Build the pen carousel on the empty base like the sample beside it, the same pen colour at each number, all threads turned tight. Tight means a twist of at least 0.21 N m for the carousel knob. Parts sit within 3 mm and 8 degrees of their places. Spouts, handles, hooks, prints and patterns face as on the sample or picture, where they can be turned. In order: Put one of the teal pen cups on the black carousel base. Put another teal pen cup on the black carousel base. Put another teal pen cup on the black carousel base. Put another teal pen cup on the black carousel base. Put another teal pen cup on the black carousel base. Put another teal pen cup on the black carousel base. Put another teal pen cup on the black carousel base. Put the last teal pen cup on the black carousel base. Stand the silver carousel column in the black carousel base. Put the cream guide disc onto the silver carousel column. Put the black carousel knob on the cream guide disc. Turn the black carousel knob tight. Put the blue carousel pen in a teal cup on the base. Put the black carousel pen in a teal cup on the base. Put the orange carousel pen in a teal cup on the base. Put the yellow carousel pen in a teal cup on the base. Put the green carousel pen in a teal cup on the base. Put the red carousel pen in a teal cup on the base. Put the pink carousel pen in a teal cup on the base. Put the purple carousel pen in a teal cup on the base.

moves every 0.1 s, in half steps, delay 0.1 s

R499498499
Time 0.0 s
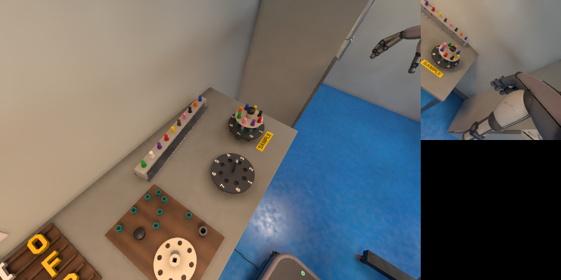C552 R629562378500600500428500570081t513490603i518589604m503590605r489590602e624524294

B502503501
B507511504
B514522509
B521534514
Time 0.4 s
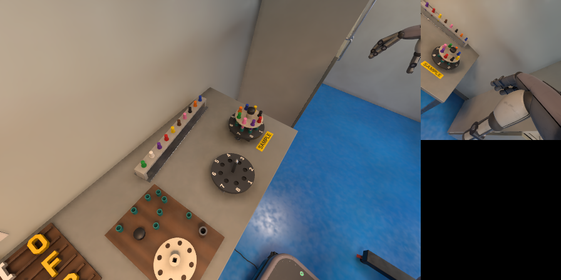C552 R624562377499600500428500569081t513490603i518589604m503590605r489590602e618524293

B526543518
B531550520
B533555522
R501500499 B535557523
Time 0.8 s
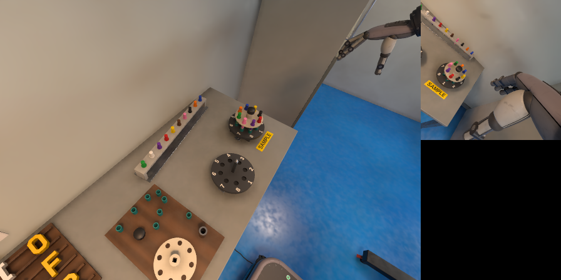C552 R592562370500600500424500565081t513490603i518589604m503590605r489590602e593524286

B534557524
B533554522
B529549520
B525541517
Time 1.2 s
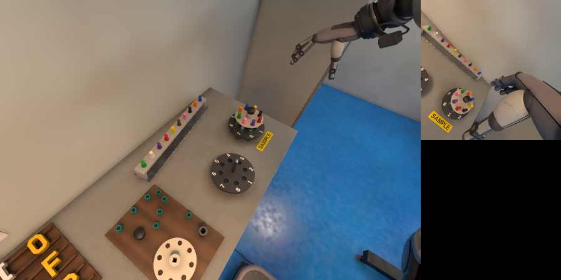C552 R557562360500600500420500560081t513490603i518589604m503590605r489590602e564524277

B519531513
B513520509
B506509504
hold
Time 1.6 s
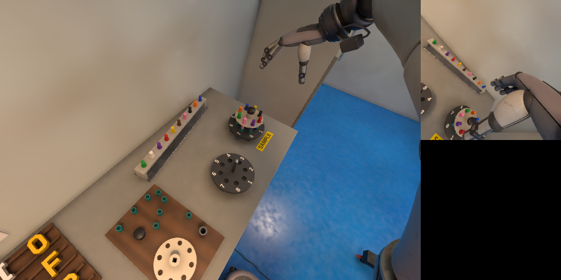C552 R543562355500600500418500558081t513490603i518589604m503590605r489590602e552524272

hold
hold
hold
hold
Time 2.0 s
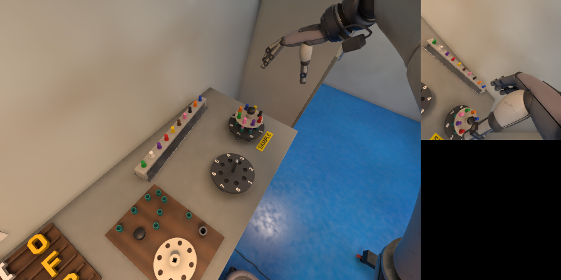C552 R544562356500600500418500558081t513490603i518589604m503590605r489590602e552524272

hold
Rr500495501
Ri501500500m501500500r500472498
Ri502500500m502500500r501448478
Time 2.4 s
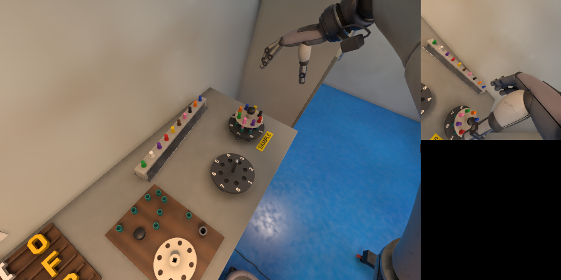C552 R544562356500600500418500558081t513490603i518589604m504590605r489580603e552524272

Rr502454460
Rr501475459
Rr501494477
hold
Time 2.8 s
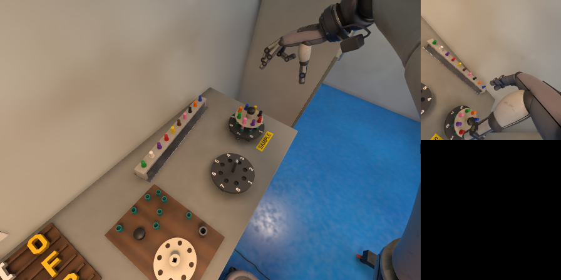C552 R544562356500600500418500558081t513489603i520589604m505590605r492534559e552524272

Rr500500495
hold
R493504496497500497500
R483514491492500494500
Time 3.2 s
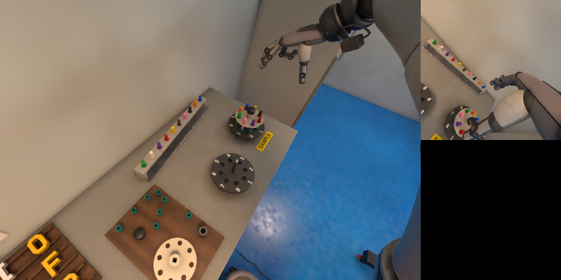C552 R544562356500600500418500558081t513489603i520589604m505590605r491534555e552524272

R469528485485500490500e490506504
R454544477478500482500e487508504
R442558470471500475500e483510505
R430572461467500468500e476516509
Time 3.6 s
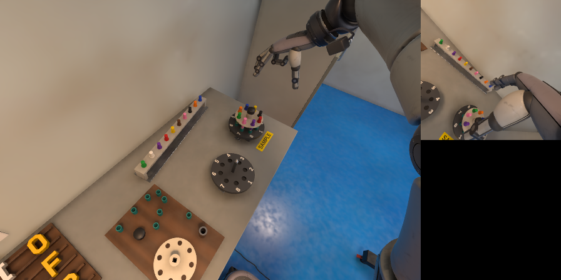C552 R538568353508599490419512557081t513489603i520589604m505590605r491534555e550525273

R421582451464500459500e469522510
R414592444465502454500e463526510
R409598435468502445500e460530510
R406602429474504440500e456534509
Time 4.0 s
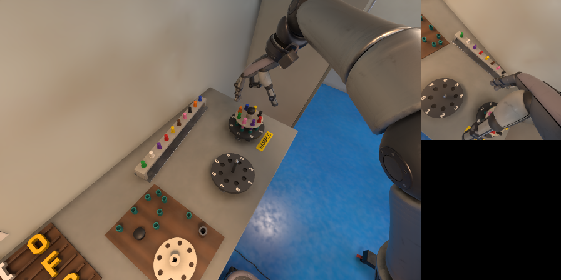C552 R527581345530591471425541552081t513489603i520589604m505590605r491534555e544529274

R403604423482504437500e455536507
R401602418492504436500e453540506
R397600413505502438500e450542503
R392594412517500443500e450546500
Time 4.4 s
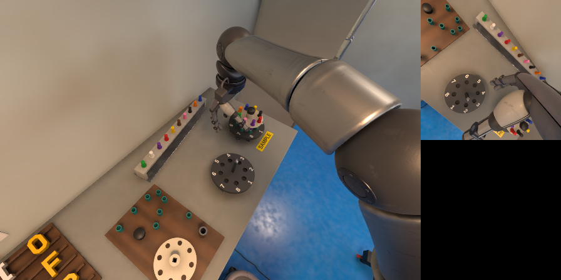C552 R512596333557573464445567549081t513489603i520589604m505590605r491534555e537535275

R385588410528496451500e452548498
R380582407538496464500e453548497
R374576404546494479500e455548496
R367566400550494494500e456548492
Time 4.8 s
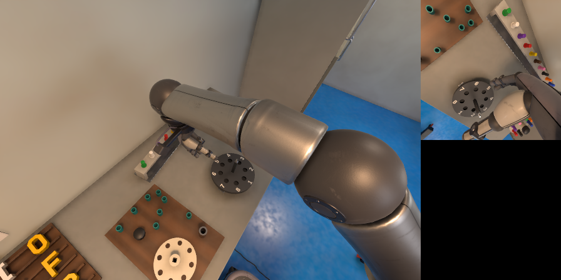C552 R495610319574563476461569560081t513489603i520589604m505590605r491534555e530542275

R360554395551494510500e461548490
R356542391549498526500e462548489
R356530388544500541500e466544488
R361516387538504552500e472538488
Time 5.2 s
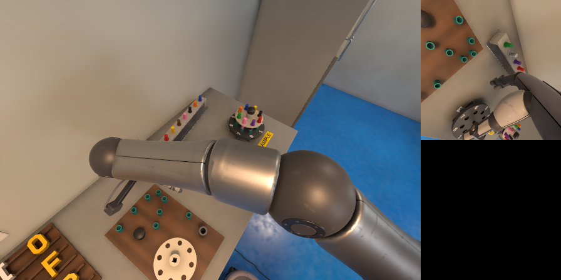C552 R473618304570572496455548575081t513489603i520589604m505590605r491534555e523550273

R366502390531508559500e475536488
R375488393523512563500e478534488
R384478400515516566500e479532489
R397470410508518564500e483528491
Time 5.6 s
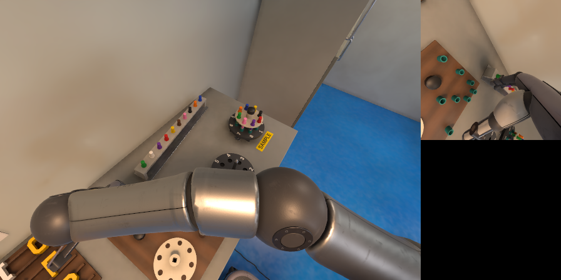C552 R453618288544590505447521582081t513489603i520589604m505590605r491534555e520555271

R409464424502520561500e487526493
R423462435500520555500e489522491
R437462447497518549500e492516494
R449466457496516542500e493514496
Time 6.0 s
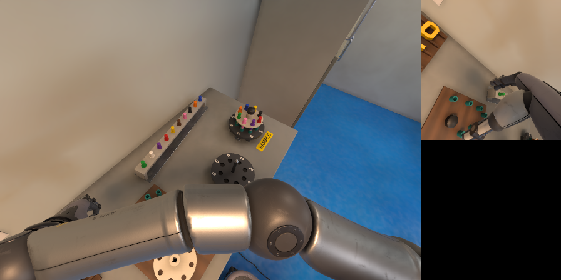C552 R438613277516599503452505588081t513489603i520589604m505590605r491534555e518559270

R461472468495512532500e496510498
R474480478496510523500e496508496
R486486488497506514500e497504500
hold
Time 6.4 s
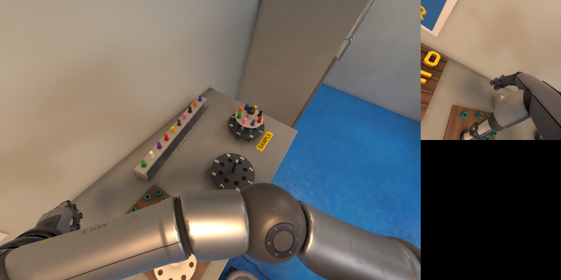C552 R433610273501600500457500590081t513489603i520589604m505590605r491534555e517560269

hold
R501498499
hold
hold
hold
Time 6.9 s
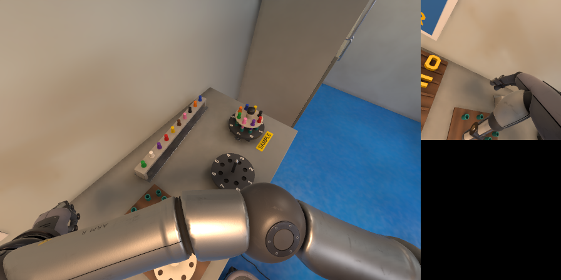C552 R432610273500600500458500591081t513489603i520589604m505590605r491534555e517560269

hold
R503498497
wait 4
R504488502500494500500t500508501i500489501m500492500
R508482509500486500500t500512501i500485501m500488500
R516480523500474500500t500512501i500487500m500488500
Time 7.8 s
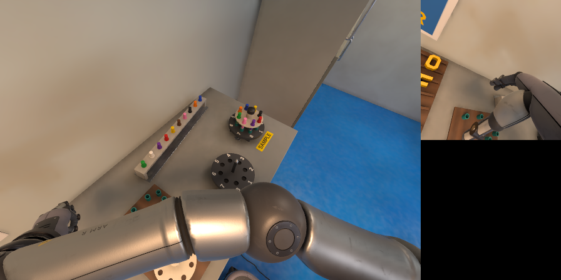C552 R433609273500600500457500590077t513494604i520582606m505585605r491534555e518559270

R526488536500464500500t500512500i500489500m500488500
R531502545500454500500t500512500i500488500m500488500
R533514546500450500500t500512500i500488500m500488500e554484589
R530532541500448500500t500511500i500495500m500489500
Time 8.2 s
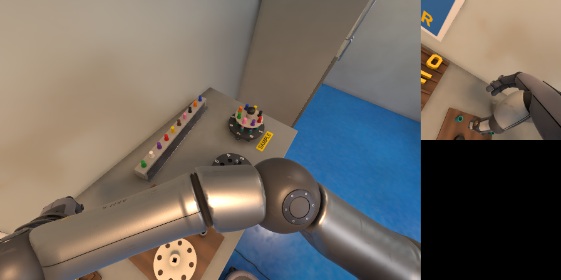C552 R436608278500600500441500580046t513509605i520566605m505569605r491534555e525555281

R526544531500448500500t500503500i500496500m500495500
R521556522500448500500t500503500m500496500
R515560516500448500500
R511564512500448500500t501511498i500494499m500494498r500500499
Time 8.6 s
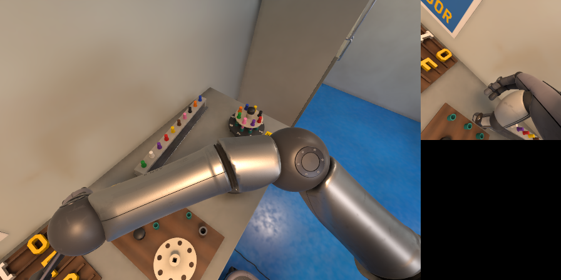C552 R440616284500600500419500558032t513516605i520560605m505561605r491534555e531556292

R508566509500448500500t500503500i500498500m500498500r500500501
R507566507500448500500i500501500m500501500r500500501e517544542
R504566504500448500500t499497501e514550539
R504566502500448500500
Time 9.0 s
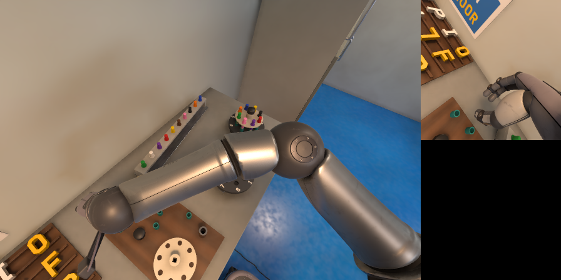C552 R441625285500600500407500537027t513520605i520559605m505559605r491534556e533562298

R504566502500448500500t500499500
R503564500499448501500
R503560500499450501500
R500552500500458503500
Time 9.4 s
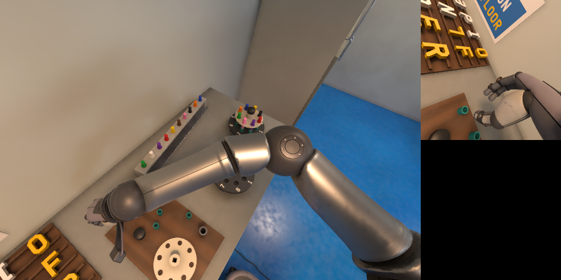C552 R441636286500600500400500507029t513519605i520560605m505560605r491534556e534571302

R501542499501466501500
R501526499
hold
R501504499500496500500
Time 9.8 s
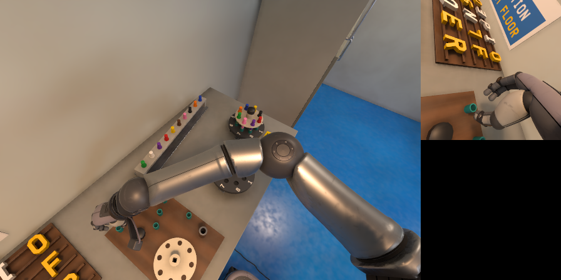C552 R441641286500600500400500493029t513519605i520560605m505560605r491534556e534576304

hold
hold
hold
R500510500
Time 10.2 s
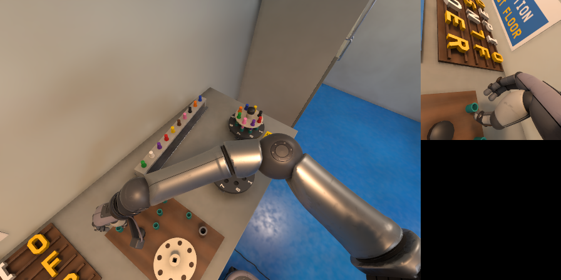C552 R441642286500600500400500491029t513519605i520560605m505560605r491534556e534576304

R500522500
R500534500
R500538500
R500534497e496522498
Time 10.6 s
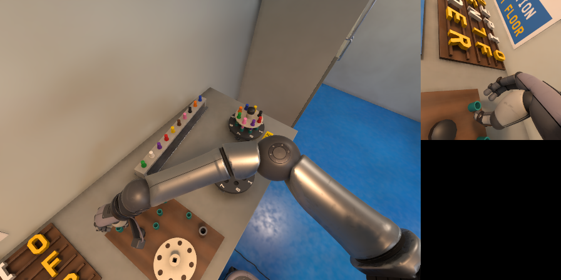C552 R441646286500600500400500491029t513519605i520560605m505560605r491534556e534578303

R500528497e497524500
R500518497e500516500
hold
hold
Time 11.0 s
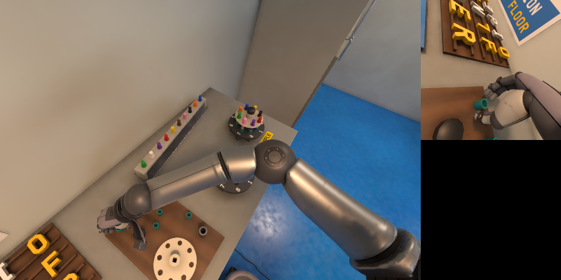C552 R441650286500600500400500492029t513519605i520560605m505560605r491534556e533581303

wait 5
R500498497
hold
hold
R500500497t500506500i500495500m500496500
R500502497
Ri500495500m500495500
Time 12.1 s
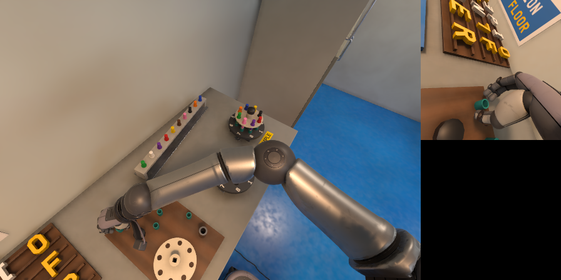C552 R441650286500600500400500491022t513523605i520556605m505558605r491534556e533581303

Rt500505500i500495500m500495500
Rt500505500i500495500m500495500
Rt500505500i500495500m500495500
Rt500505500i500495500m500495500
